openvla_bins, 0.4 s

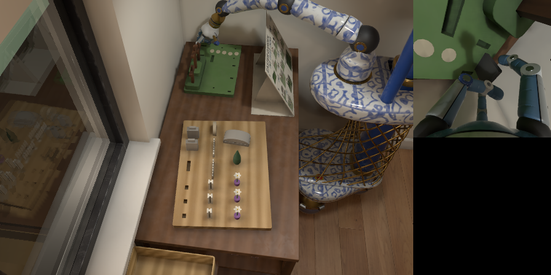R -26 -474 1929, -41 49 77, -90 -36 -25, 58, tips 0 28 103, 36 20 147, -36 21 147. Base. Camera 1299, -4 -61 -79

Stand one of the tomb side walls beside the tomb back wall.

127 120 118 128 128 128 104 128 128 128 128 128 128 128 128 128 128 128 128
